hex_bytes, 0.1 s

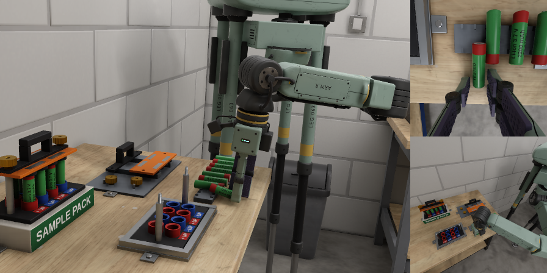R 89 340 876, -10 100 3, 23 0 97, 26. Base. Camera 1165, 1 25 97, 100 -6 0

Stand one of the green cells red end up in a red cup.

800800800800800800E59800800800
